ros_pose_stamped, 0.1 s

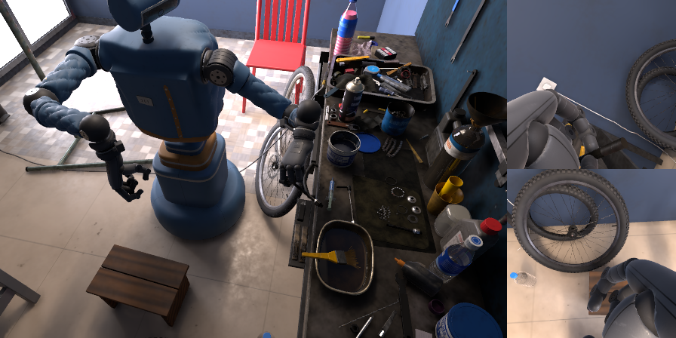R 560 126 121, -36 57 -74, 71 -34 -61, 15, tips 17 24 108, 26 67 109, 6 44 75, -13 40 67. L 473 563 127, 35 21 -91, -90 35 -26, 0, tips 17 -36 107, 24 -52 109, 6 -45 63, -14 -43 56. Camera 1057 563 876, -63 -13 -76, -20 98 0
right_pose: {position: {x: 0.5598, y: 0.1256, z: 0.1212}, orientation: {x: -0.819, y: -0.445, z: 0.024, w: 0.363}}
right_gripper: {position: 0.0147}
right_thumb: {thumb_x: 0.0173, thumb_y: 0.0241, thumb_z: 0.1079}
right_index: {index_x: 0.0257, index_y: 0.0665, index_z: 0.1089}
right_middle: {middle_x: 0.0056, middle_y: 0.0440, middle_z: 0.0748}
right_ring: {ring_x: -0.0131, ring_y: 0.0402, ring_z: 0.0667}
left_pose: {position: {x: 0.4728, y: 0.5631, z: 0.1272}, orientation: {x: -0.568, y: 0.797, z: -0.017, w: 0.206}}
left_gripper: {position: 0.0000}
left_thumb: {thumb_x: 0.0168, thumb_y: -0.0359, thumb_z: 0.1067}
left_index: {index_x: 0.0244, index_y: -0.0525, index_z: 0.1089}
left_middle: {middle_x: 0.0056, middle_y: -0.0448, middle_z: 0.0629}
left_ring: {ring_x: -0.0136, ring_y: -0.0429, ring_z: 0.0560}

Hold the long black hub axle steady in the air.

right_pose: {position: {x: 0.5533, y: 0.1459, z: 0.1210}, orientation: {x: -0.821, y: -0.389, z: 0.024, w: 0.418}}
right_gripper: {position: 0.0112}
right_thumb: {thumb_x: 0.0173, thumb_y: 0.0271, thumb_z: 0.1059}
right_index: {index_x: 0.0247, index_y: 0.0615, index_z: 0.1069}
right_middle: {middle_x: 0.0056, middle_y: 0.0440, middle_z: 0.0728}
right_ring: {ring_x: -0.0131, ring_y: 0.0402, ring_z: 0.0647}
left_pose: {position: {x: 0.4700, y: 0.5269, z: 0.1216}, orientation: {x: -0.517, y: 0.826, z: -0.033, w: 0.221}}
left_gripper: {position: 0.0002}
left_thumb: {thumb_x: 0.0217, thumb_y: -0.0500, thumb_z: 0.0998}
left_index: {index_x: 0.0234, index_y: -0.0355, index_z: 0.0939}
left_middle: {middle_x: 0.0056, middle_y: -0.0448, middle_z: 0.0628}
left_ring: {ring_x: -0.0135, ring_y: -0.0429, ring_z: 0.0560}
